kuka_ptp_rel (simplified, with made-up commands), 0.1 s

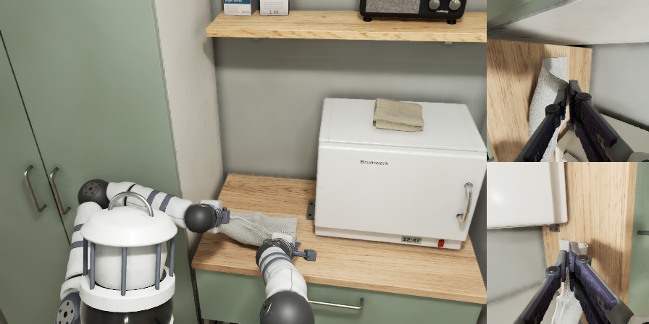R joints 149 -9 49 79 -109 -24 -4, 581 157 952, 72 45 -53, -44 -28 -85, 2. L joints 155 54 60 122 -118 -96 12, 482 346 984, 61 54 -59, 44 39 81, 3. Torso joints 387. Camera -68 -513 1798, 50 68 -53, 79 -62 -4

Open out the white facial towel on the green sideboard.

R: PTP_REL {A1 -0.23, A2 0.49, A3 -0.27, A4 1.08, A5 -0.22, A6 0.59, A7 -0.06}
R: GRIP(0.4)
L: PTP_REL {A1 -0.40, A2 0.50, A3 -0.22, A4 2.34, A5 0.51, A6 -0.19, A7 2.15}
L: GRIP(5.8)
